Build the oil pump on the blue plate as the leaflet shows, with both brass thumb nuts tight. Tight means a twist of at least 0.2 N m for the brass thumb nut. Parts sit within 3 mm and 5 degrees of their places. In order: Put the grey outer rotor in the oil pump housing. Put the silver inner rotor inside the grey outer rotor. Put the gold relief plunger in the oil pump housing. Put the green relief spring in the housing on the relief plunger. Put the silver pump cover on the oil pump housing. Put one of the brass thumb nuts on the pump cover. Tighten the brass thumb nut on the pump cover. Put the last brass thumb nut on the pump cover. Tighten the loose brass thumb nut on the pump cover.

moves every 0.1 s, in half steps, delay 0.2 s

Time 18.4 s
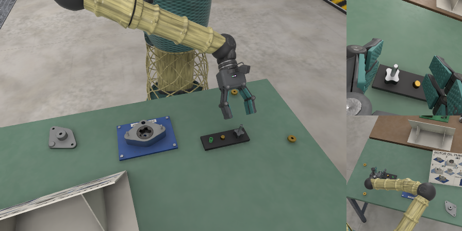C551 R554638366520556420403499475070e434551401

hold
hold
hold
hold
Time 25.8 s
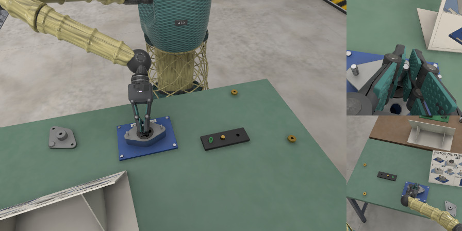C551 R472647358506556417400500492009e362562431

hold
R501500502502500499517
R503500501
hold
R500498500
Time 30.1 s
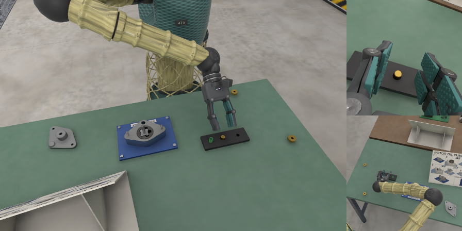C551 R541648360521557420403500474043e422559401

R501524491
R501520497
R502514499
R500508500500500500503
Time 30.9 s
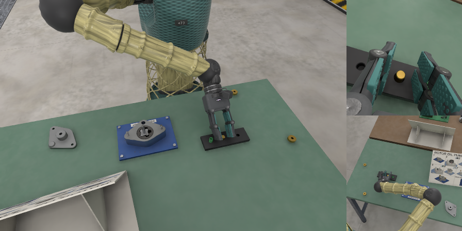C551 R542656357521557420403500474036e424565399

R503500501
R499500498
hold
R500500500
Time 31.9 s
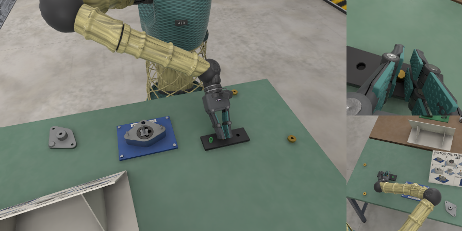C551 R542656357521557420403500474013e424564399

R484460504
R469454507
R447452511e444460527
R428454514
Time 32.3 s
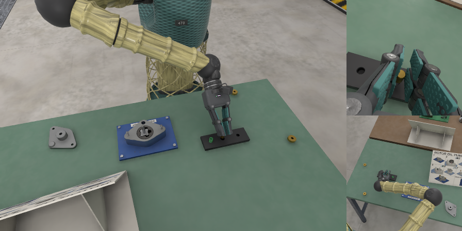C551 R540650357521557420403500474013e421560400

R412458515
R404464516
R400470518
R400474518
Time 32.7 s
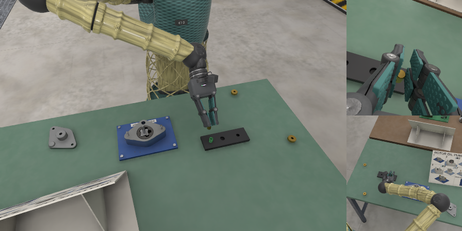C551 R526640360521557420404500474013e405553408

R397482516
R397488516
R397494516
R400500518
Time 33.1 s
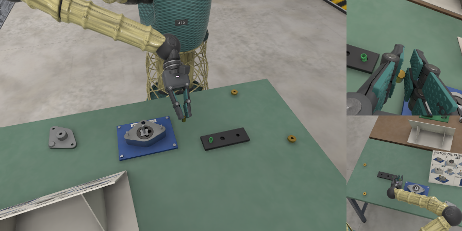C551 R504635363522557420404500474013e382551420

R406508515
R411516513
R429524511
R450530508
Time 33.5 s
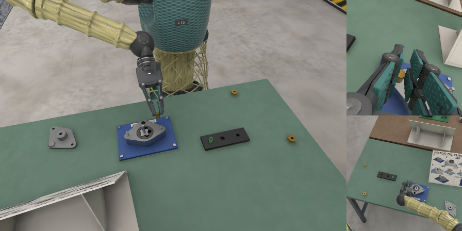C551 R482635367522557420404500474013e360556436

R474532503
R490530502
R498520501
R501510502
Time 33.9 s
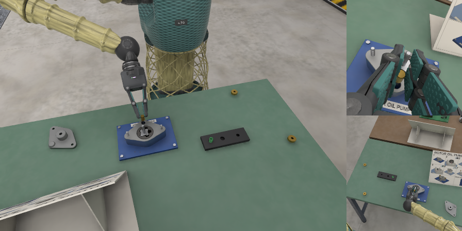C551 R470641369522557421404500474013e350563445

R501504502
hold
hold
R504498499
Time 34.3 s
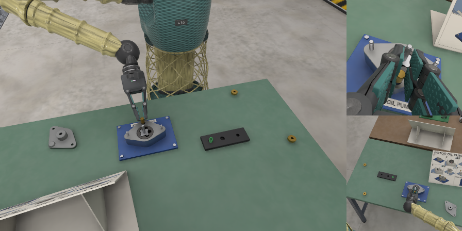C551 R469644369521557421403500474013e350564444

hold
hold
hold
R501500502
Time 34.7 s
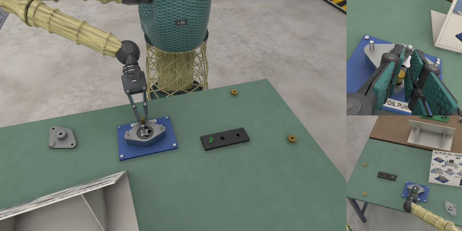C551 R470644369521557421403500474013e350564444

R503502501
R503504501
R500506500
R498510501
R500510500
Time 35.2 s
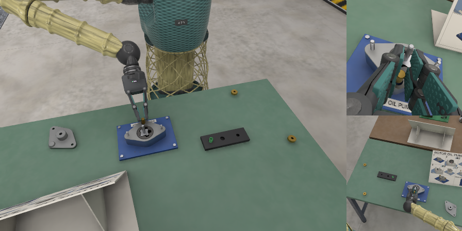C551 R470644369521557420403500474013e350564443

R502512499
R502510499
hold
hold
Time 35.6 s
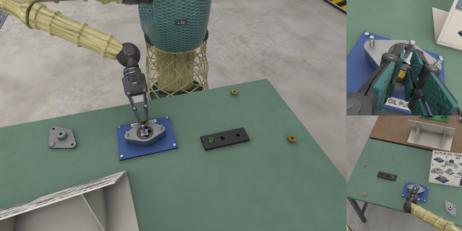C551 R470647369521557421403500474013e350565443

hold
R502500499498500501515
R504500499498500501511
R502500499
hold
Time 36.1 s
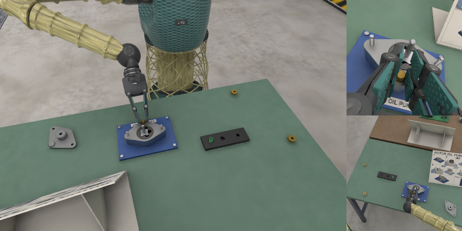C551 R470647369521556420403499474021e350566442

hold
R500500500
hold
hold
R500494500
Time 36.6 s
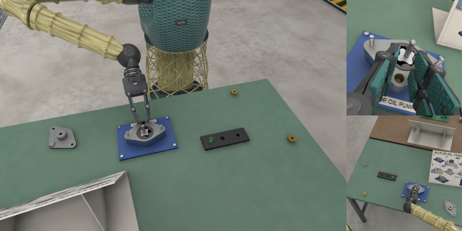C551 R470647369521556420403499474024e350566442

R501488502
R502480506
R507472508
R522468507
R538468505500500500505
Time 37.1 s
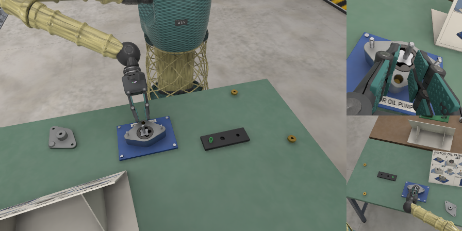C551 R470645369521556420403499474024e350565443

R561476497
R579486488500500500513
R594492483
R598496481500500500516
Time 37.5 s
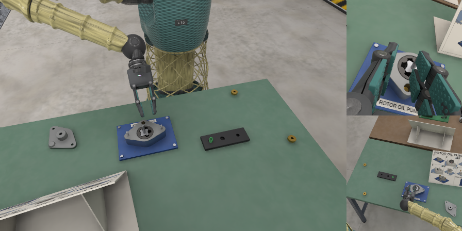C551 R478638370521556420403499474029e356559438

R599500481
R599504479500500500515
R599506481
R600510482500500500504
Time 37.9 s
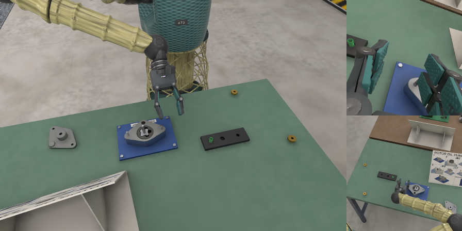C551 R498638366521557420403499474055e377554422

R594512483
R581516483
R562518488
R544518492
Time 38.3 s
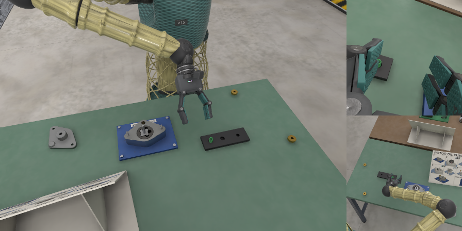C551 R519640362521557420403499475070e399553410

R522516496
R508512499
hold
hold
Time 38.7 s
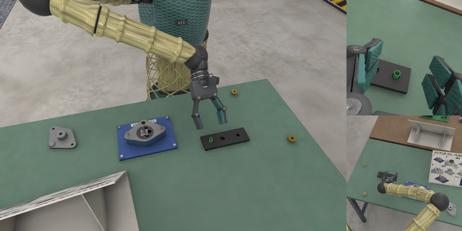C551 R530644359521557420403499474070e410556405

hold
R501506496502500499493
R501512491502500499473
R503522484
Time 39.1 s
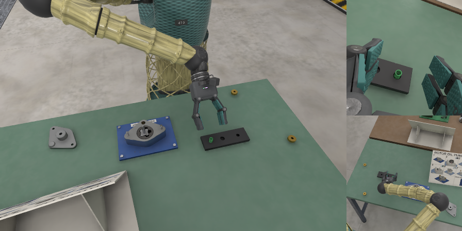C551 R530645359521557420403499474070e410556405

R505528479500498500485
R506530481
R505530483
R503526490
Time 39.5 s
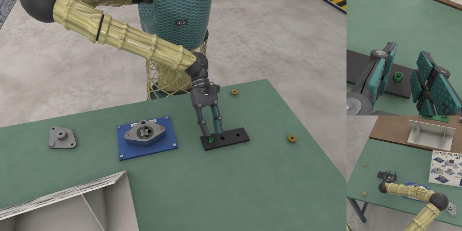C551 R530650356522557421404500474032e411559403

R501520497
R501512502
R501508502500500500503
R500504500
